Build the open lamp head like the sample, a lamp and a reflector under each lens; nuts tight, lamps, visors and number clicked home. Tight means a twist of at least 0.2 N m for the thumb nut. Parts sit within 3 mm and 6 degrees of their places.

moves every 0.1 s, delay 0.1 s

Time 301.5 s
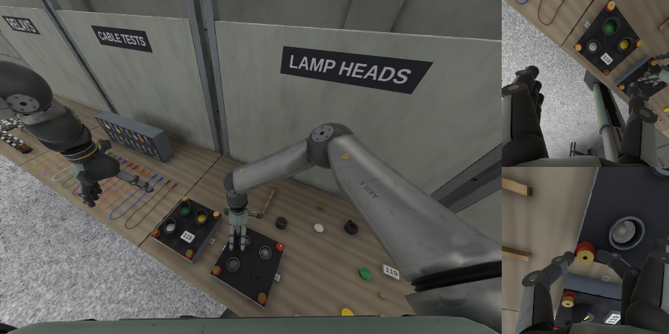C547 R489685330500600500512500401031t500474645i523599632m500524647r477600631e545564319 L406608321500600500598500519126t500576645i523426647m500426647r477426647e367524259

R501499500500448501500e498499500
R500499499500447500500e500501499
R501499498500447500500e499503500
R501499498500447500500e499502500
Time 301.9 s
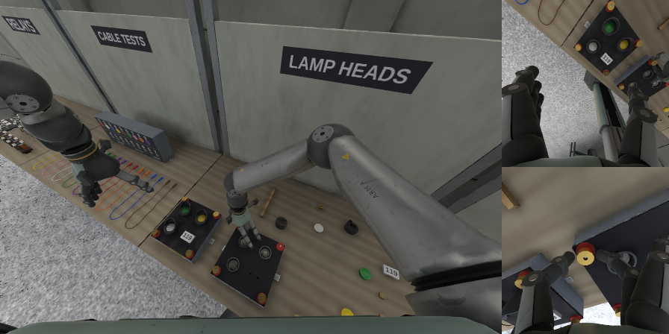C547 R489685330500600500572500431031t500474645i523599632m500524647r477600631e545564319 L405608321500600500598500519126t500576645i523426647m500426647r477426647e367524259

R501499499500447500500e497501500
R501499499500446500500e499503500
R501499499500446500500e499503500
R501500499500446500500e499500499
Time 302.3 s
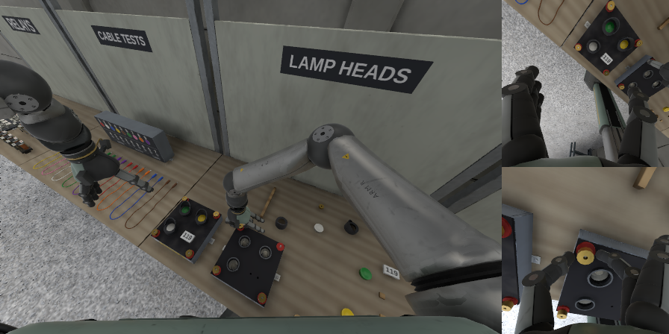C547 R489685330500600500599500513031t500474645i523599632m500524647r477600631e545564319 L406607321500600500598500519126t500576645i523426647m500426647r477426647e367524259

R501499499500447501500e498498500
R501499499500447500500e497500500
R501499499500447500500
R501499499499448500500e491491498
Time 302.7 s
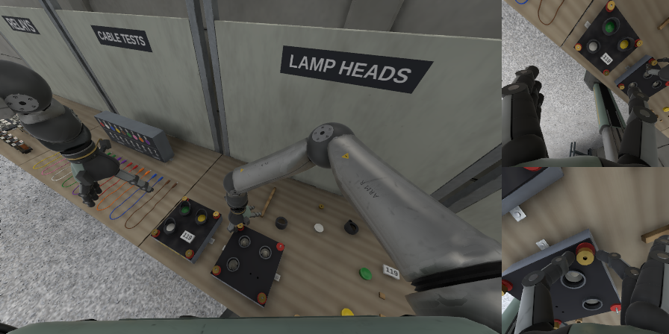C547 R489684330500600500559500580031t500474645i523599632m500524647r477600631e544562318 L406607321500600500598500519126t500576645i523426647m500426647r477426647e367524259

R502499499500451500500
R501499498500470500500
R501499499500489500500
hold
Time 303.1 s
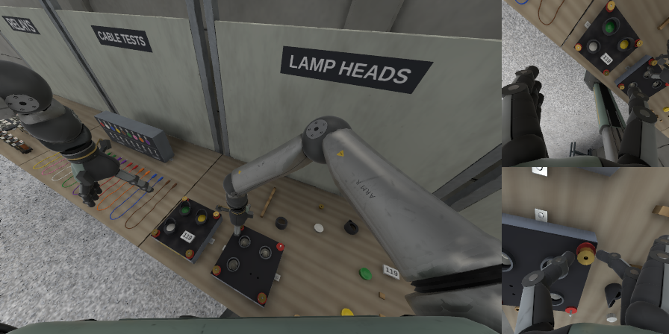C547 R489685331500600500516500599031t500474645i523599632m500524647r477600631e541559318 L406608321500600500598500519126t500576645i523426647m500426647r477426647e367524259

hold
R501499499500502500500t500502500i500504497m500498500r500502498
R501499498500504500500t500506500m500495500
R501499498500506500500m500495500
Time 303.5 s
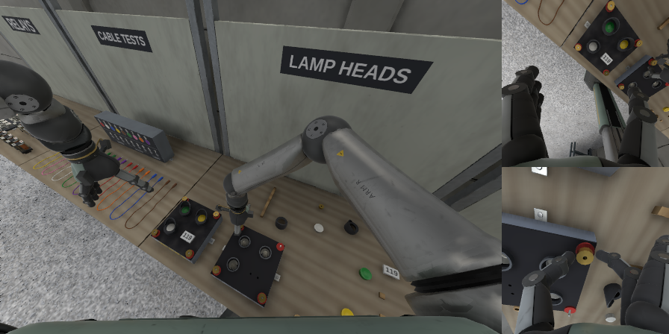C547 R489685331500600500518500598030t500475645i523600631m500523647r477600632e541559318 L406608321500600500598500519126t500576645i523426647m500426647r477426647e367524259

R501499499500510500500t500506500m500495500r500503497
R501499499500517501500t500506500m500499500
R501500499500525501500t500504499m500494498r500503497
R501500499500537500500t500508497i500497503m500487495r500501499
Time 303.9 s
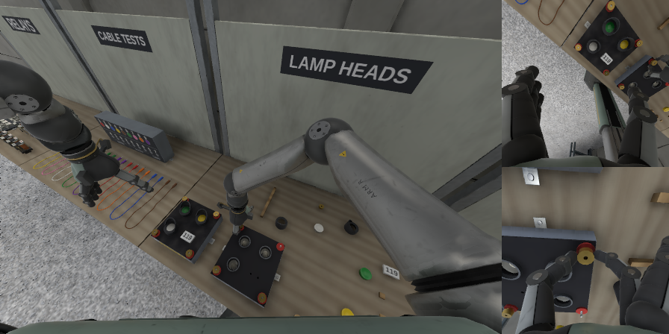C547 R489685330499600500537500593023t500480646i523602629m500520647r477599632e543561318 L406608321500600500598500519126t500576645i523426647m500426647r477426647e367524259

R501499500500547500500t500512495i500494505m500480492r500497502
R501499499501551500500t500512495i500494505m500480492r500495504
R500499499501552500500t500513495i500494505m500480492r500494504
R500499499500553500500i500494505r500496503
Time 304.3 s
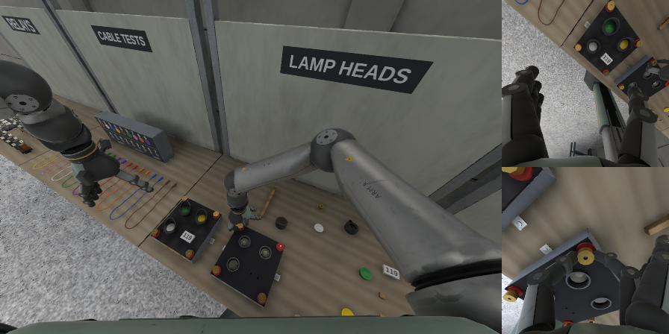C547 R489685330499600500592500539020t500481645i523597634m500518646r477592638e549569319 L406608321500600500598500519126t500576645i523426647m500426647r477426647e367524259

R501499499500552500500i500494505m500480492
R501499499500552500500i500494504
R500499499500552500500
R500498499500552500500i500497502r500499500
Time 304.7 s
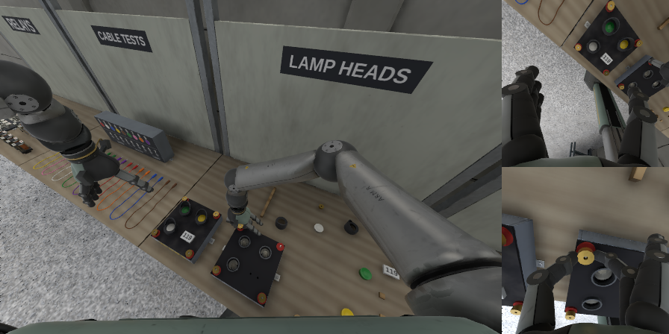C547 R489685331499600500596500472020t500481645i523590639m500518646r477589640e552575318 L405607321500600500598500519126t500576645i523426647m500426647r477426647e367524259

R500498499500552500500i500496503
R500499499500553500500
R500498499501552500500i500498501r500496502
R500498498501551500500i500502499r500494503e501510497
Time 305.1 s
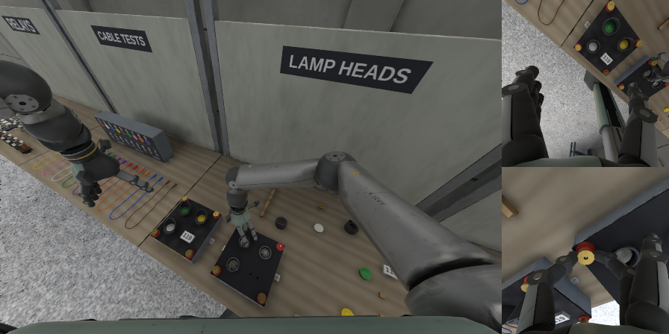C547 R489685331500600500539500408020t500481645i523586642m500518646r477587640e555584316 L405607321500600500598500519126t500576645i523426647m500426647r477426647e367524259

R500498498500551500500e499502499
R500498498500552500500r500495503e498498500
R500498498500552500500r500495502e498500500
R500498498500552500500e499500500
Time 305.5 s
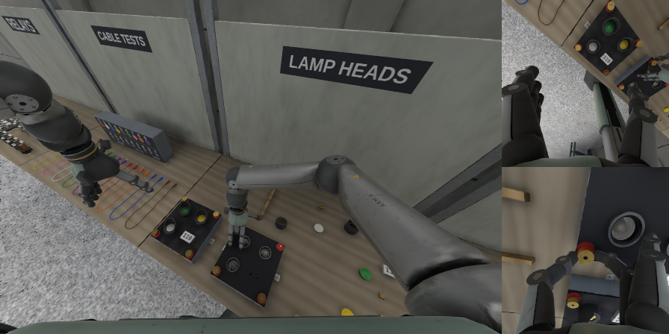C547 R489685330500600500464500407019t500481645i523587641m500518646r477581644e555585316 L405608320500600500598500519126t500576645i523426647m500426647r477426647e367524259

R500498498500552501500e499501500
R500498498500552500500e498498500
R500498498500551500500e498499500
R500498499500552500500e498499500
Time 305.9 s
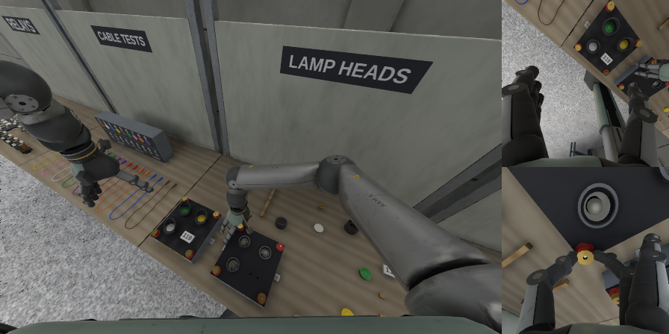C547 R489685330500600500409500459020t500481645i523588641m500518646r477578645e555585316 L405608320500600500598500519126t500576645i523426647m500426647r477426647e367524259

R500498498500552500500e499502499
R500498498500551500500e498499500
R500498499500552501500e498498501
R499498499501552500500e498499500
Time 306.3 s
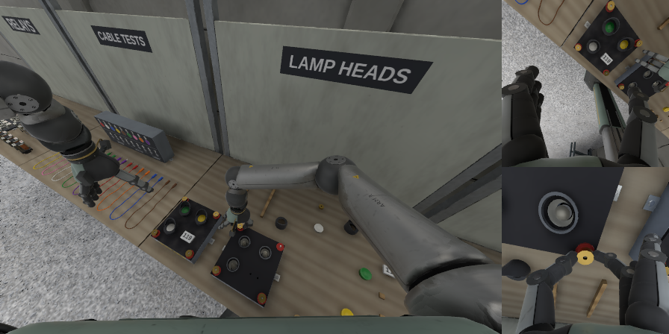C547 R489685330500600500406500535019t500480645i523588641m500518646r477578645e555585316 L405608320500600500598500519126t500576645i523426647m500426647r477426647e367524259

R500498498501552500500e498499500
R499498498500552501500e500503499
R499498499500552501500
R499498499500552500500
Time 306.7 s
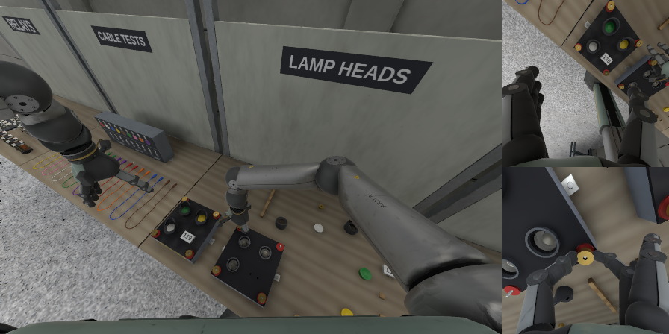C547 R489685330500600500449500586020t500480645i523588641m500518646r477578645e555585316 L405608321500600500598500519126t500576645i523426647m500426647r477426647e367524259

R499498499500549500500
R499498499500531500500e500505498
hold
hold
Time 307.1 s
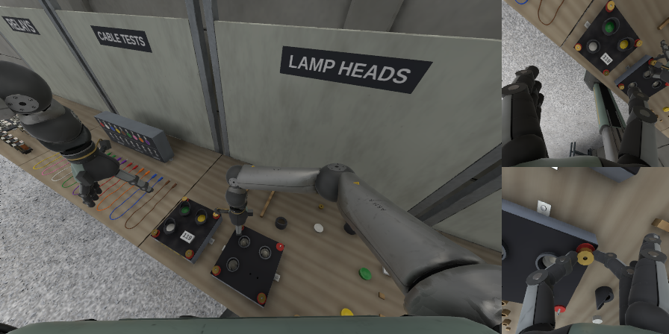C547 R489685330500600500503500600020t500480645i523588641m500518646r477578645e556590314 L405608321500600500598500519126t500576645i523426647m500426647r477426647e367524259

R499498499501500501500
hold
hold
R499498499500498500500t500511496i500501499m500486495
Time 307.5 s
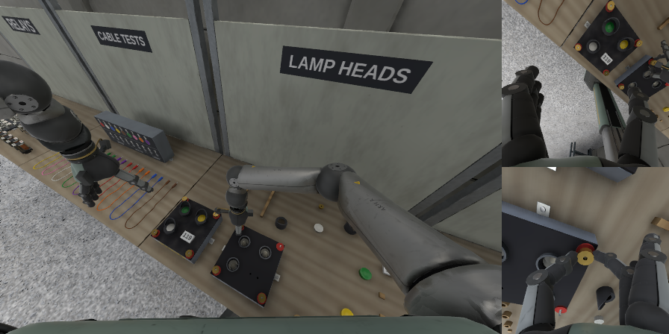C547 R489685331500600500504500600020t500480645i523588641m500518646r477578645e556590314 L405607321500600500598500519126t500576645i523426647m500426647r477426647e367524259

R499498499500495500500t500504499i500501500m500495499
R499498499500490500500t500499500m500501500
R500498499500483500500i500501499
R500498499500468500500t500499500
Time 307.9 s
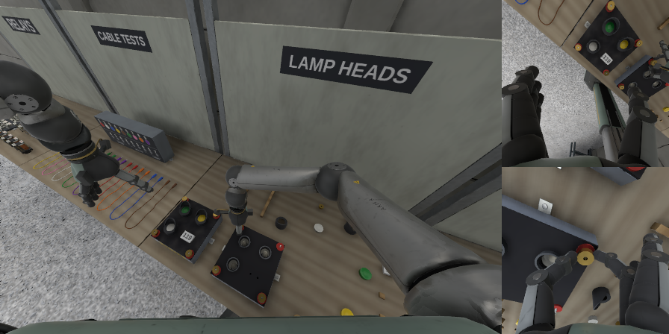C547 R489685331500600500490500599023t500479645i523587641m500520647r477578645e555589315 L405608321500600500598500519126t500576645i523426647m500426647r477426647e367524259

R502499499500454500500t500499500m500500499
R502499499500448500500t500497500m500503500e496484505
R503499499500447500500t500495499i500504498m500505500r500508496
R502499499500446500500t500495499i500510493m500504500r500514492
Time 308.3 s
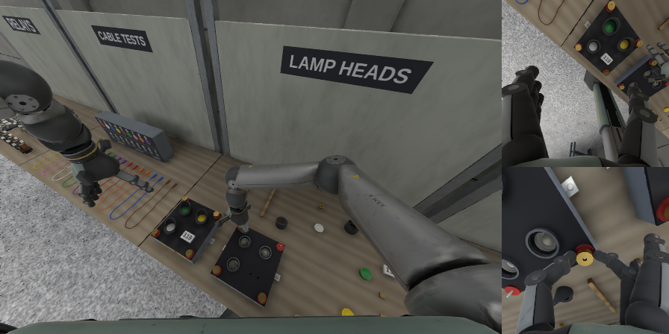C547 R489685330500600500426500567028t500476645i523588640m500522646r477579644e554583317 L406607321500600500598500519126t500576645i523426647m500426647r477426647e367524259

R501499499500447500500t500497499i500511492r500514492e494485503
R501499499500448500500t500499500r500513492
R502499499500447500500t500501500i500507494r500510493e492483503
R502500499499447500500r500509493
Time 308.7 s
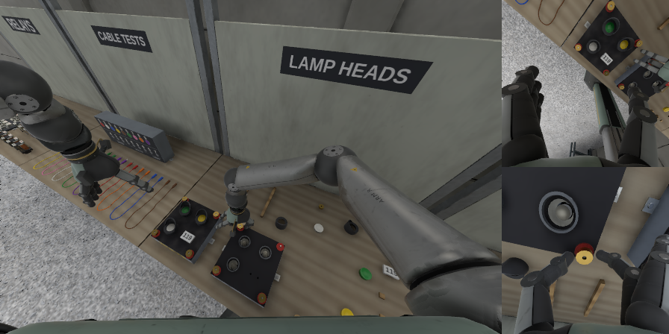C547 R489685331500600501400500504033t500473645i523598633m500524646r477595636e553578318 L405608321500600500598500519126t500576645i523426647m500426647r477426647e367524259

R501499499499447500500r500506495e488482502
R501499499500448500500i500502498
R501499499500447501500r500502498
R502499499500447501500e487483501
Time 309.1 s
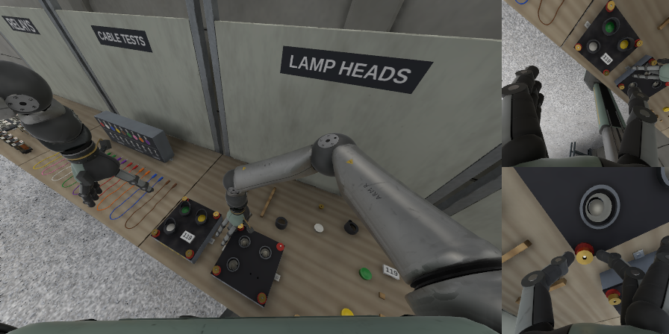C547 R489685330500600500436500424032t500474645i523602630m500524646r477602630e548569319 L406608321500600500598500519126t500576645i523426647m500426647r477426647e367524259

R502499499500447500500
R501499499500447500500e492492499
R501499499500447500500e498503500
R501499499500448500500e500505500
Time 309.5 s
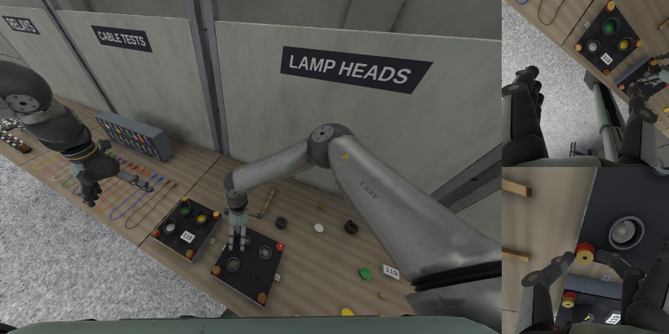C547 R489685330500600500500500400032t500474645i523603629m500524646r477602629e545564319 L406608321500600500598500519126t500576645i523426647m500426647r477426647e367524259

R501499499500448501500
R501499499500447501500e497498500
R501499499500447500500e498503500
R501500499500448500500e499501499
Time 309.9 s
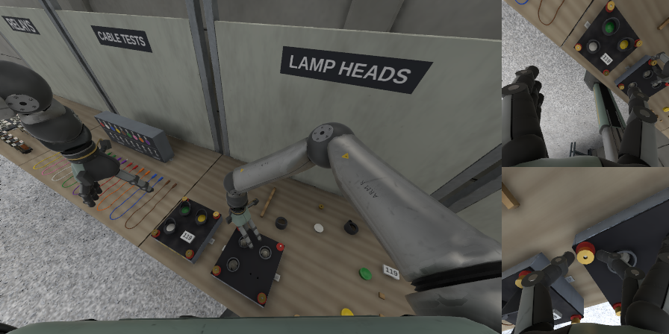C547 R489685330499600500572500430032t500474645i523603629m500524646r477602629e545564319 L406608321500600500598500519126t500576645i523426647m500426647r477426647e367524259

R501499499500447500500e497501500
R501499499500447500500e499503500
R501499498500447500500e500504500
R502499499500446501500e500500500
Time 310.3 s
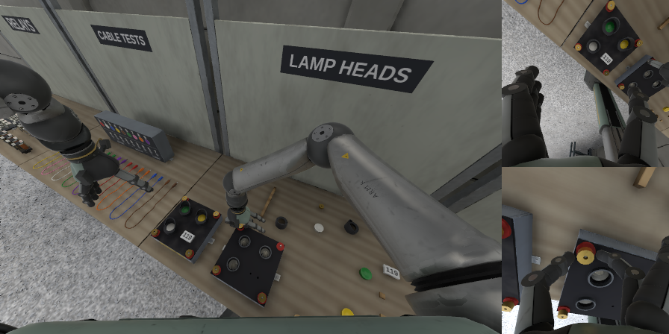C547 R489684330500600500600500502032t500474645i523603629m500524646r477602629e545564319 L406607321500600500598500519126t500576645i523426647m500426647r477426647e367524259

R502500499500447501500e498499500
R501499499500448500500e498503500
R500499499500448500500
R501499499500446500500
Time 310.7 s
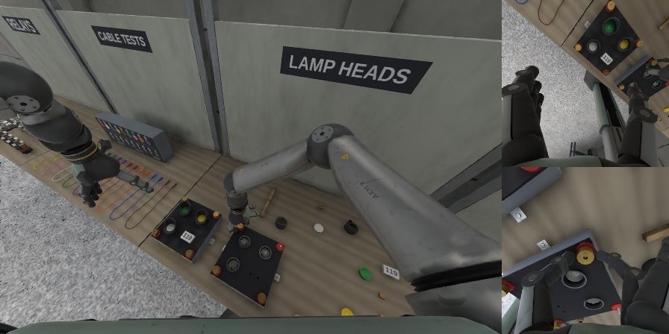C547 R489685330500600500568500573032t500474645i523603629m500524646r477602629e545564319 L405608321500600500598500519126t500576645i523426647m500426647r477426647e367524259

R501498499500451500500
R501499499500469500500
hold
hold
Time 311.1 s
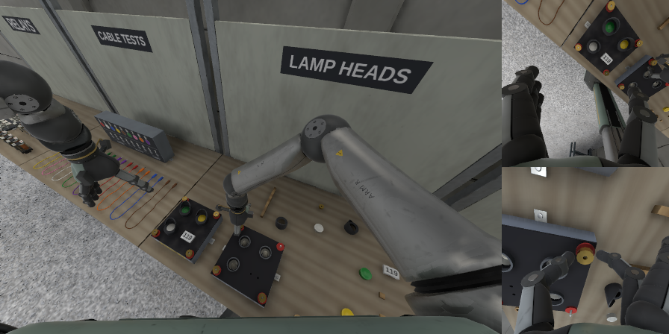C547 R489685331500600500517500599032t500474645i523603629m500524646r477602629e541559318 L406608321500600500598500519126t500576645i523426647m500426647r477426647e368524259

hold
hold
R501499498500501500500t500501500m500499500
R501499498500503500500t500505500m500496500
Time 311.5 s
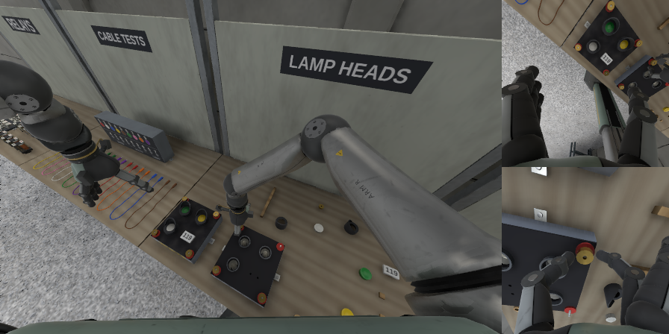C547 R489685331500600500517500598032t500474645i523603629m500524646r477602629e540559318 L406608321500600500598500519126t500576645i523426647m500426647r477426647e367524259

R501499499500506500500
R501499499500510500500m500496500
R501499499500517501500t500504500m500496500
R501499499500525501500t500505500m500501500
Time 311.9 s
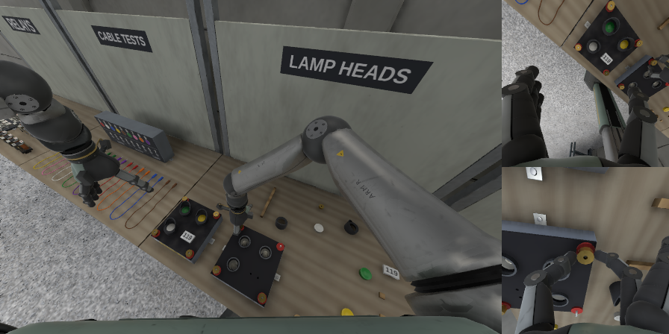C547 R489685330500600500533500594024t500479645i523603629m500520647r477602629e542560318 L406608321500600500598500519126t500576645i523426647m500426647r477426647e367524259

R501500499500538500500t500501499m500497499
R501499499500550500500t500506498i500497503m500490497r500498502
R501499500501555500500t500510496i500494505m500482494r500496504
R501499499501555500500t500512496m500481493r500494505
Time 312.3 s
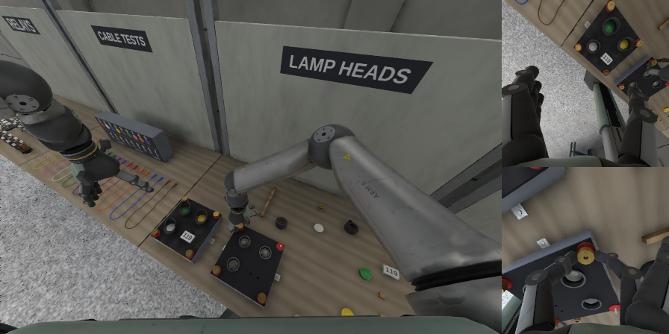C547 R489685330499600500579501561022t500480645i523602630m500519646r477602630e546565319 L406608321500600500598500519126t500576645i523426647m500426647r477426647e367524259

R500499499500556500500t500513495i500494505m500482493r500494505
R500499499500554500500i500494505m500482493r500494505
R500499499500555500500i500493505r500493505
R500499499500555500500i500493505r500493505
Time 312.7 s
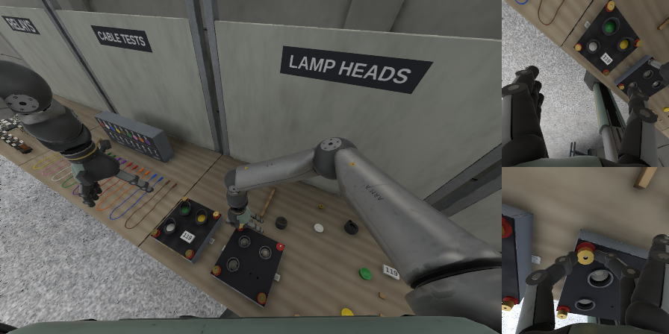C547 R489685331500600500596500473020t500481644i523593637m500518646r477594636e551575318 L405608321500600500598500519126t500576645i523426647m500426647r477426647e367524259

R500498499500556500500r500493504
R500498499500555500500t500512496i500495503r500493504
R500499499500555500500r500493504
R500498499501555500500r500493504
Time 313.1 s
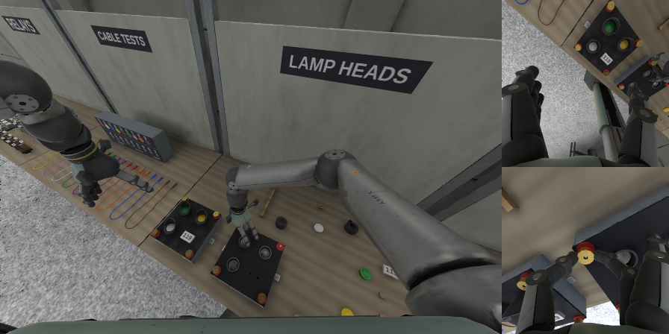C547 R489685330500600500553500415020t500481644i523587641m500518646r477586641e554581317 L405608321500600500598500519126t500576645i523426647m500426647r477426647e367524259

R500498498501555500500i500497502r500494503e500506498
R500499498500555500500e497500500
R500499499500555500500e498499500
R500498498500555500500i500500499r500497501e499500500
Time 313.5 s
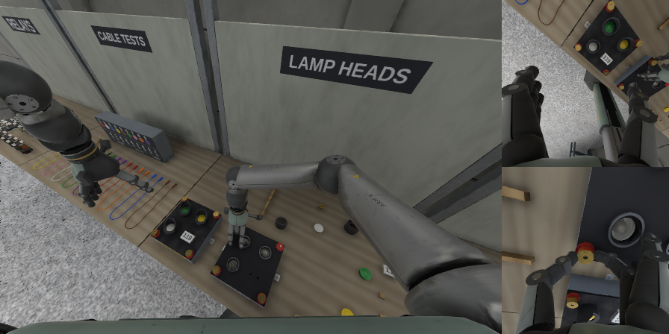C547 R489685331500600500464500407020t500481645i523584643m500518646r477580644e555585316 L405608321500600500598500519126t500576645i523426647m500426647r477426647e367524259

R500498498500556500500e499501499
R500499499500554500500i500500499e498499500
R500499499500555500500i500496502e498499500
R500498498501556500500i500494503e499500500
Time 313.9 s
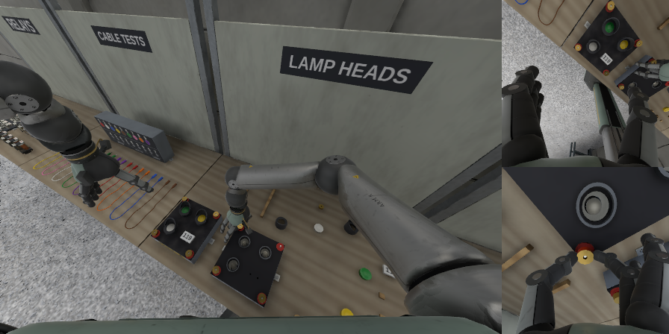C547 R489685331500600500411500454020t500480645i523584642m500518646r477577645e555585316 L405608321500600500598500519126t500576645i523426647m500426647r477426647e367524259

R500498498501556500500e499499500
R500499499500556501500e499501500
R500499499500555501500e499499500
R500498498500555500500e498500500
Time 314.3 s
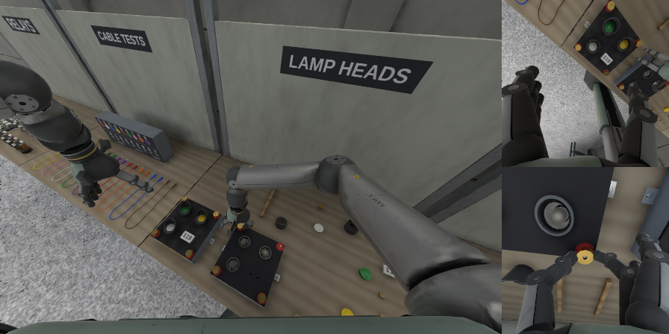C547 R489685331500600500406500535020t500480645i523578645m500518646r477577645e555585316 L405608321500600500598500519126t500576645i523426647m500426647r477426647e367524259

R500498498500555500500e498500500
R499498499500555500500
R499498499500555501500
R500498499501552501500e502512496
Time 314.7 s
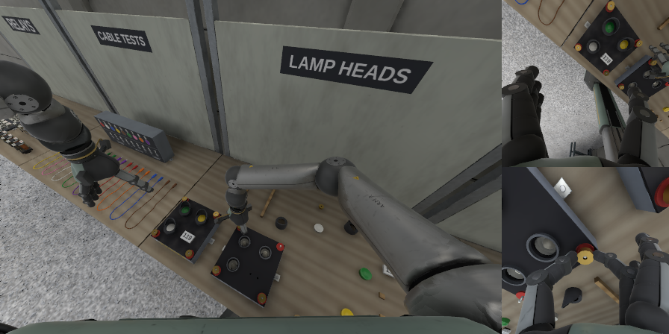C547 R489685330500600500473500596020t500480645i523578645m500518646r477577645e556588315 L405608321500600500598500519126t500576645i523426647m500426647r477426647e367524259

R500498499501532500500
R499498499500511500500
hold
hold
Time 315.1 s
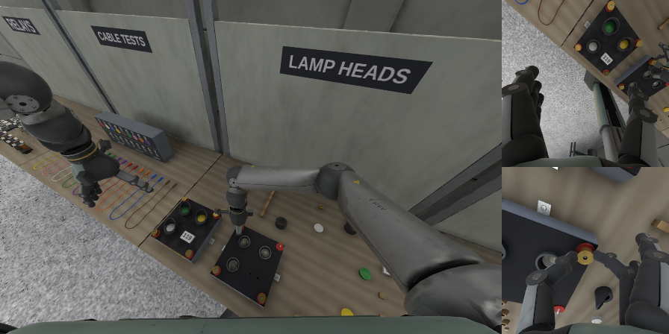C547 R489685331500600500501500600020t500480645i523578645m500518646r477577645e556589314 L405608321500600500598500519126t500576645i523426647m500426647r477426647e367524259

Rt500510496m500487495
R500498499500496500500t500503499m500495499
R500498499500490500500t500499500m500501500
R500498499500483501500
R500499498500468501500t500499500m500501500
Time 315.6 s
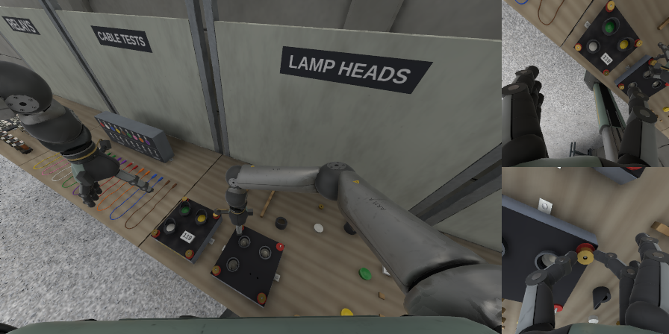C547 R489685331500600500492500600023t500479645i523578645m500519647r477577645e556589315 L405608321500600500598500519126t500576645i523426647m500426647r477426647e367524259

R501499499500453500500t500499500
R502499499501447500500t500497500m500503500e494484505
R502499499500445500500t500496500m500504500
R502499499500445500500
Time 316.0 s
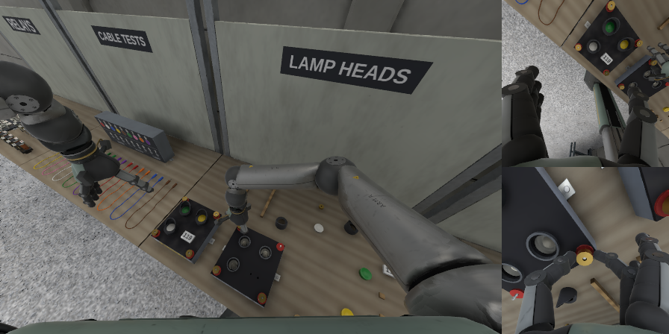C547 R489685330500600500430499571027t500477645i523578645m500521647r477577645e554583317 L405608321500600500598500519126t500576645i523426647m500426647r477426647e367524259

R502500499500446500500i500508496r500508496e492483504
R502500499500445500500i500514492r500514492
R502499499500445500500i500514492r500514492
R501499499500446500500i500513491r500513492
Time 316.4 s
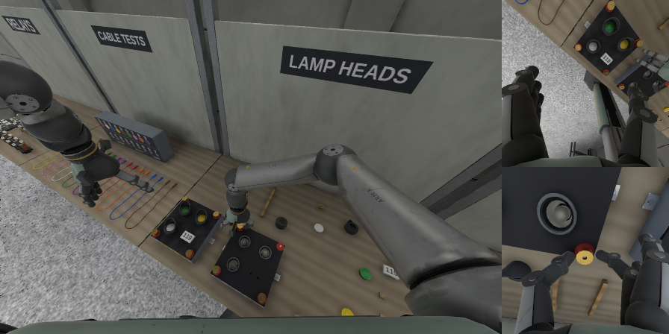C547 R489685330500600500400500508032t500474645i523584642m500524647r477583642e552577318 L405608321500600500598500519126t500576645i523426647m500426647r477426647e367524259

R502499499500446500500i500511492r500510494e488482502
R502499499500446500500i500509493r500508494
R501499499500445500500i500506495r500507495
R501499499500446500500
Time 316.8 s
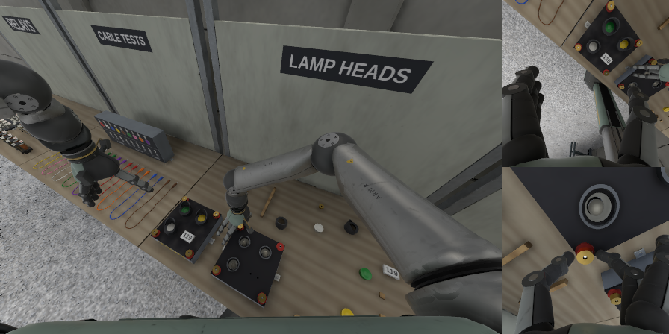C547 R489685331500600500433500425032t500474645i523600631m500524647r477599633e547567319 L406607321500600500598500519126t500576645i523426647m500426647r477426647e367524259

R501499499500445500500i500502498e491489499
R502499499500446500500r500504496e497494499
R501499499500445500500e498498499
R501499499499446500500e497502500
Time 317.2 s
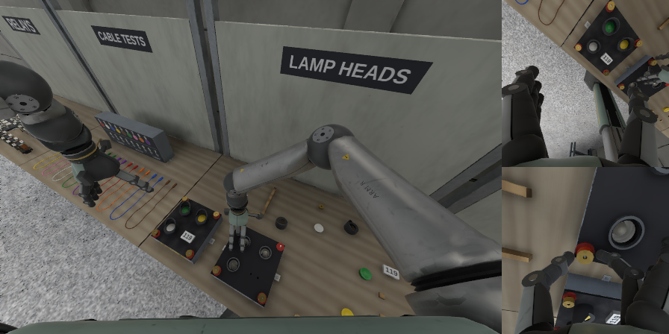C547 R489685330500600500499500400032t500474645i523602629m500524647r477600631e545564319 L406608321500600500598500519126t500576645i523426647m500426647r477426647e367524259

R501499499499446500500r500503498e498503500
R501499499500446501500e501501500
R501499499500445501500r500503497e499500500
R501500499500446500500e497500499
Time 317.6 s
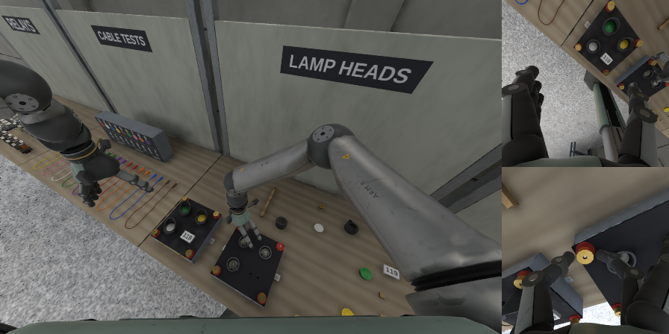C547 R489685330500600500573500431032t500474645i523602629m500524647r477601630e545564319 L406607321500600500598500519126t500576645i523426647m500426647r477426647e367524259

R501499499500445500500e497502500
R501499499500445500500e500501499
R501499499500450501500e498499500
R501499499500468501500
